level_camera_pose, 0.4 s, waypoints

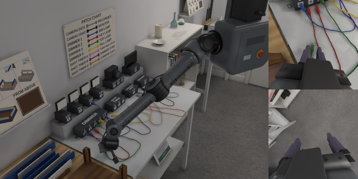R 807 950 2075, 0 100 0, 88 0 47, 94. L -162 1093 1186, -22 77 61, 94 0 34, 27. Base. Camera 1126, 0 51 86, 100 0 0
R702738769500600500588500547094 L459773546478577561594500534027 B500500500

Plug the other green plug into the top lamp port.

L459776547478577560594500534027
